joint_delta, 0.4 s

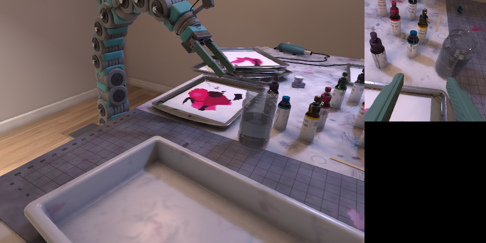R joints 15 1 1 16 8 21 -18, 611 -114 997, 79 -4 -61, 0 -100 7, 60. Torso joints 204. Camera 854 -719 1178, -46 76 -46, 85 53 2

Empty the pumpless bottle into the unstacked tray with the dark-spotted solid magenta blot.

R455523508506526453501500
